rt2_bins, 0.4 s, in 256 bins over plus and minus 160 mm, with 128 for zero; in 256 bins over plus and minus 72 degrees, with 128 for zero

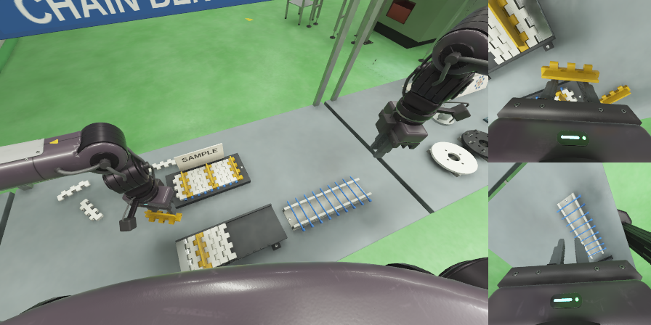R 422 -399 247, 0 -1 -100, -99 17 0, 19. L 353 213 111, -1 -3 -100, 21 98 -3, 44. Base. Camera 126 -6 665, 56 -5 -83, -8 -100 0

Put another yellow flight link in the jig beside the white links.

0 128 127 128 128 128 128 211 106 46 128 127 128 81 176 128 128 128
